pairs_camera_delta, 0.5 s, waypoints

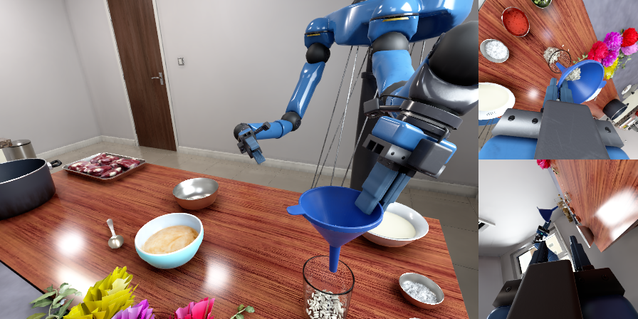R 61 -21 829, 21 41 -89, 41 79 46, 45. L 197 68 373, -37 88 30, -92 -30 -25, 9. Camera 422, -6 -93 -37

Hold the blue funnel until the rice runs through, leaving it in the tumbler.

R: position x=-1 y=+1 z=+1 rotation rx=+0.2 ry=+0.1 rz=+0.0 | L: position x=-4 y=+46 z=+12 rotation rx=+0.3 ry=+0.1 rz=+0.0 grip=-8
